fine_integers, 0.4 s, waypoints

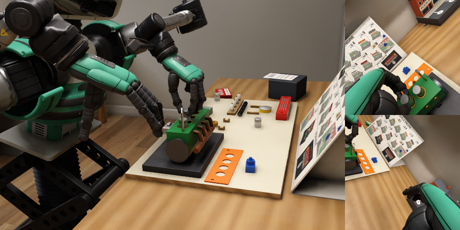R 459 -398 1028, 0 1 -100, 87 50 1, 96, tips 15 -12 123, 21 106 124, 4 106 125, -13 107 122, -28 104 102. L 453 -55 947, -1 1 -100, -98 18 1, 13, tips 15 -31 124, 24 -60 125, 6 -59 125, -10 -43 56, -22 -42 51. Base. Camera 759 -907 1256, -35 87 -34, 93 36 -6
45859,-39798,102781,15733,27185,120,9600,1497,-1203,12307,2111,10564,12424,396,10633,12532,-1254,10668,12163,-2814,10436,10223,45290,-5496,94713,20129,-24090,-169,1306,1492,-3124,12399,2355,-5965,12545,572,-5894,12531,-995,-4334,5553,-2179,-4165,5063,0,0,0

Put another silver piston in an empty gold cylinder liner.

45855,-39801,102785,15733,27183,120,9600,1492,-1201,12307,2112,10562,12425,393,10631,12533,-1256,10666,12164,-2816,10434,10224,45334,-5422,94556,20130,-24091,-166,0,1492,-4524,11999,2280,-5290,12293,545,-5271,12225,-1028,-4278,5571,-2110,-4089,5116,-3,15,0
